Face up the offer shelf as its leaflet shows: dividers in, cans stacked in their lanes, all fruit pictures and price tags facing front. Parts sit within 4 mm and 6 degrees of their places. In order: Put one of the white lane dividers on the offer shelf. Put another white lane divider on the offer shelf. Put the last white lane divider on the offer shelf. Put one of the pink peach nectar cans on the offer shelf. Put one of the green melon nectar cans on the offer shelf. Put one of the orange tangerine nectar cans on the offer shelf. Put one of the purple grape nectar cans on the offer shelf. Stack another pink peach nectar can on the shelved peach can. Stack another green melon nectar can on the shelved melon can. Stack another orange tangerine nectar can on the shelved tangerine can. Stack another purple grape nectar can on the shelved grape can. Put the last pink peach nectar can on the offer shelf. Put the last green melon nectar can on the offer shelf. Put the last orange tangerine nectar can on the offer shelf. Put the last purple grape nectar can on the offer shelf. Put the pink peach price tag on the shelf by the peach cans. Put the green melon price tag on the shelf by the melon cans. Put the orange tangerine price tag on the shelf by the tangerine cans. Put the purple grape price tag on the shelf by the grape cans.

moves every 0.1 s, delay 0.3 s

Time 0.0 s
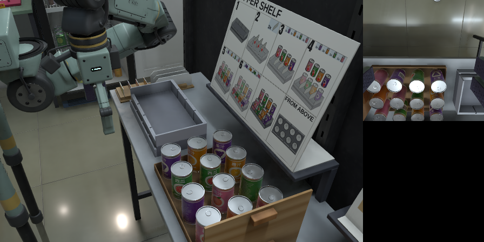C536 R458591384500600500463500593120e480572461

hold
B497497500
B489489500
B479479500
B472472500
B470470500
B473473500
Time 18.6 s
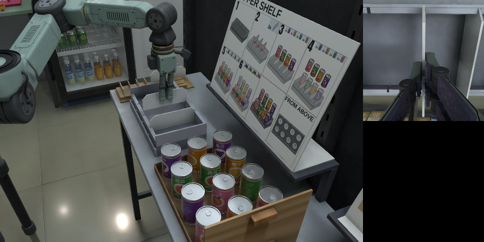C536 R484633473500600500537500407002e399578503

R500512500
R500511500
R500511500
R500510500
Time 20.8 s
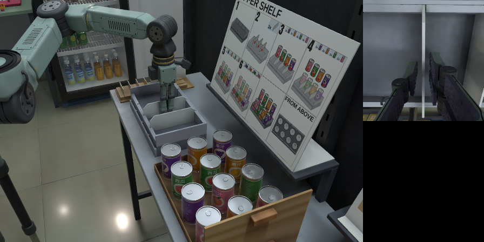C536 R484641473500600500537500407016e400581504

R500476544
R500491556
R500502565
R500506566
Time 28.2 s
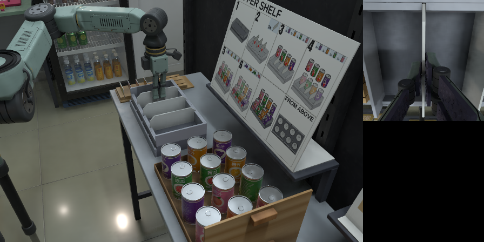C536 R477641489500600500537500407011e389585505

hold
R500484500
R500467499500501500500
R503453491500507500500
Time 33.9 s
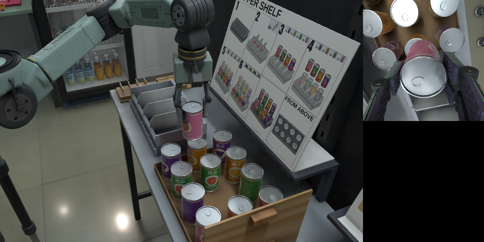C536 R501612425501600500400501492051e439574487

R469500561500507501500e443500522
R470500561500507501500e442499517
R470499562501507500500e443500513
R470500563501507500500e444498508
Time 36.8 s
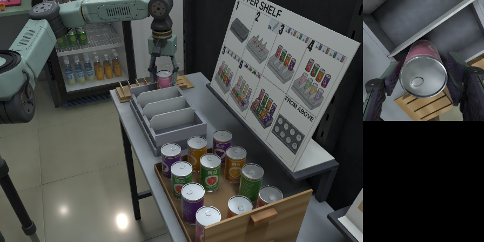C536 R482633501500600500402500522064e393584505

R502467498
R507458486
R514462472501500500500
R522476459502500500500
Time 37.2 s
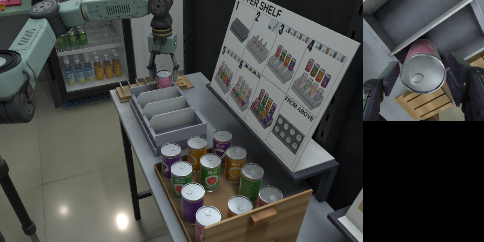C536 R482626501500600500402500522064e393581504

R528488448503500499500
R530497441503500499500
R530500441503500499500
R531501441503500499500
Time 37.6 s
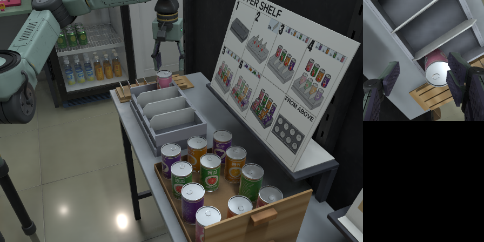C536 R492615482501600504402500522064e404573501

R530502443
R530501443502501499500
R530501442503501499500
R530500441503500499500
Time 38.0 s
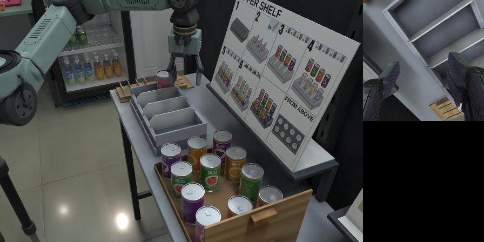C536 R504615460501600507402500521064e422568494

R531501440503500499500
R530501442503501498500
R530501441503501498500
R530501442503500498500
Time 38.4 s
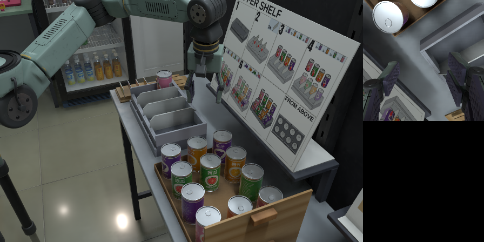C536 R517616436501599512402499522064e442565481

R531501443503500499500
R531503443502500499500
R529507445502500499504
R523517456502501498500
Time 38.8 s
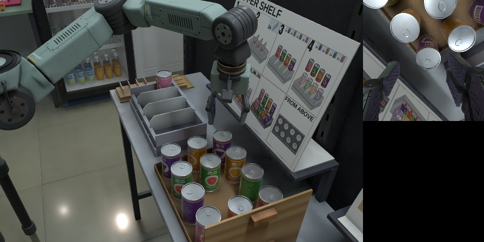C536 R530616412503599517403499522064e460565460

R516526469502501498500
R509530485501500499497
R503528496500500499500
R500518501
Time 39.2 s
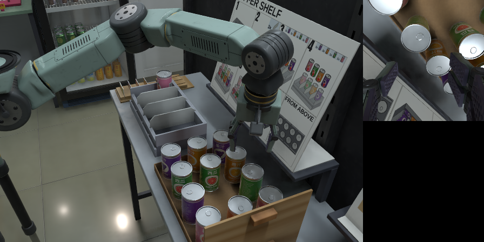C536 R540624392504598520403499523068e471570442

hold
hold
hold
hold
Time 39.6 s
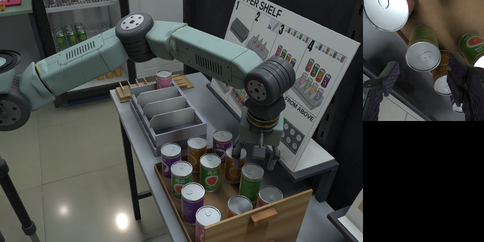C536 R540630391505598520403500523065e472573442

hold
R500513500
R501525500
R501528500
R500521500
R499514500
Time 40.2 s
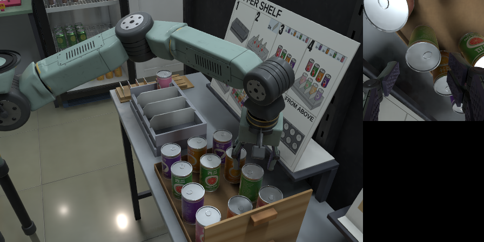C536 R540633391504598520403500523065e473576442

R500508500500500500479
R501503500500499500500
R500500500500498500500
hold
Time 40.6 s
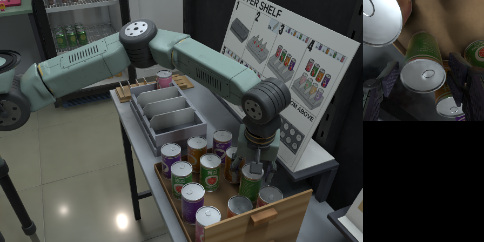C536 R540641391504598520403500523065e473578443

R500500500
hold
hold
R500483500
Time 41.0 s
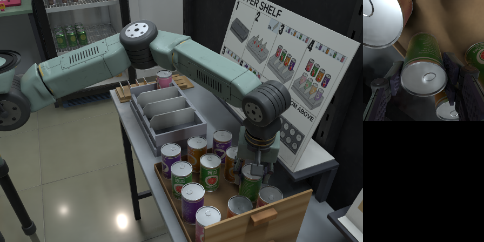C536 R540642391504598520402500521051e474579443

R500465500500498500500
R500448500500488500500
R498443501501479500500
R494447510501474500500
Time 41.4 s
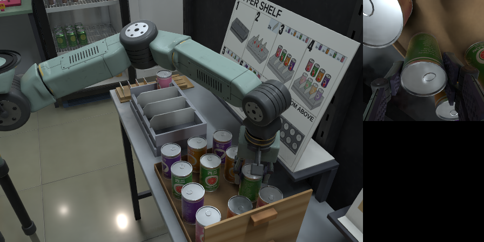C536 R540635392504598520402500520051e473576442

R487459523500472500500
R479471539500467500500
R473479551500462500500
R469486557500459501500e472482544
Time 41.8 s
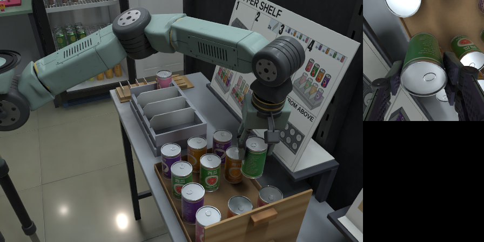C536 R539616394498598521400500491051e470566440

R468488559500456501500
R467488559500454501500e466489544
R468489558500454501500e466498545
R469489559500453501500e463498542
